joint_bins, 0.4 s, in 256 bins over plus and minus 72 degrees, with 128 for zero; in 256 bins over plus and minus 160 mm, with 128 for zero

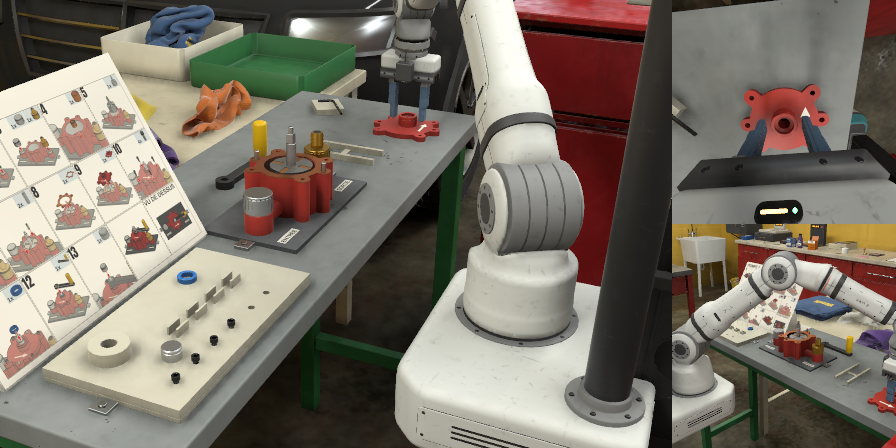R joints 58 45 70 0 64 32, 414 -559 17, 0 0 -100, -100 0 0, 50. Torso joints 441. Camera -94 989 558, 35 -83 -44, -92 -40 1

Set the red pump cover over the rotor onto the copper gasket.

128 129 129 128 127 128 116 128
